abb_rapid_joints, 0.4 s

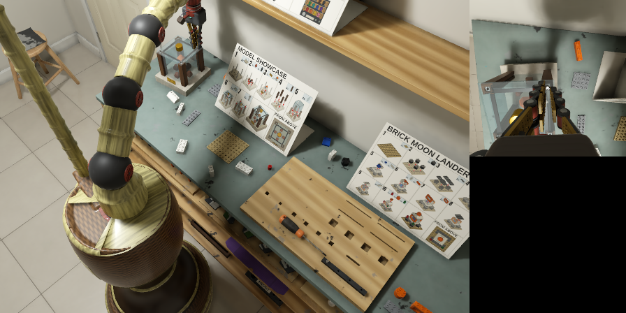R joints -37 49 12 45 0 74 20, 668 482 190, 0 0 -100, 29 -96 0, 8. Torso joints 216. Base. Camera -65 -753 1298, 35 47 -81, 79 -61 -1
MoveAbsJ [-37.1,49.1,12.0,44.7,-0.1,74.1,20.4], vmax, fine, tool0;
g_MoveTo 7.8;
Set_torso [216.1];
Set_base [0.0,0.0,0.0];

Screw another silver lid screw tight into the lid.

MoveAbsJ [-37.2,49.9,11.6,44.0,0.1,73.8,77.8], vmax, fine, tool0;
g_MoveTo 0.2;
